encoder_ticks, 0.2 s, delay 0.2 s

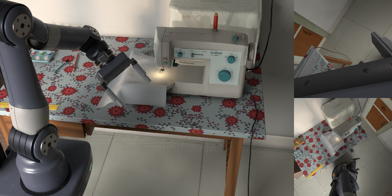R joints -71 10 111 -53 76 -42, 317 216 316, 71 -33 -62, -59 -76 -26, 110. Torso joints 482. Camera 571 -722 1077, -17 76 -63, 98 18 -5
1239,2158,3308,1440,2915,1566,110,482

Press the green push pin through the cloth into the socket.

1193,2195,3332,1421,2837,1543,51,482
